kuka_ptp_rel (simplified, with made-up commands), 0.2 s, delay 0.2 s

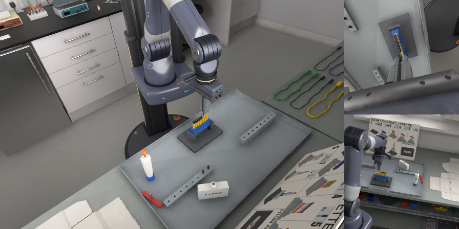R joints -3 25 94 0 61 -102, 467 19 134, -1 0 -100, -97 -24 1, 6. Torso joints 429. Base. Camera 990 -292 669, -69 25 -68, 41 91 -8

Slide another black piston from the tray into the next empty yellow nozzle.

PTP_REL {A1 -0.09, A2 0.45, A3 0.35, A4 0.00, A5 -0.80, A6 0.10}
GRIP(0.0)
